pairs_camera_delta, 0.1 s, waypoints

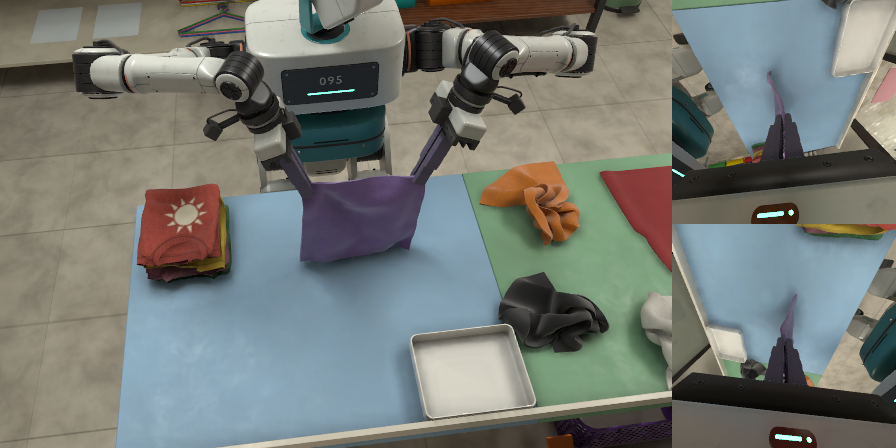R -55 -65 1141, 36 63 69, -8 -71 70, 3. L 154 -89 1153, -37 69 62, 18 71 -69, 4. Base. Camera 1115, -1 -60 -80

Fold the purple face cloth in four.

R: position x=+7 y=+30 z=-2 rotation rx=+2.3 ry=-0.7 rz=-0.2 grip=-3 | L: position x=+5 y=+31 z=-1 rotation rx=+2.5 ry=+0.1 rz=+0.9 grip=+2 | base forward=+0 left=+0 turn_left=+0.0
